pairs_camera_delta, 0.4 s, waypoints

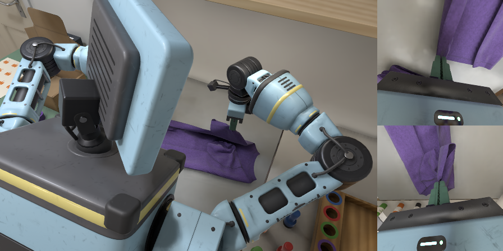R 144 0 830, -1 67 74, 26 -72 65, 2. L -153 -34 972, -1 67 74, -27 71 -65, 3. Base. Camera 743, 2 -67 -74

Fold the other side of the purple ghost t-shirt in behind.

R: position x=-11 y=+45 z=-9 rotation rx=-0.3 ry=-0.1 rz=+0.1 grip=-2 | L: position x=-2 y=+9 z=-2 rotation rx=-0.4 ry=-0.2 rz=+0.2 grip=-3
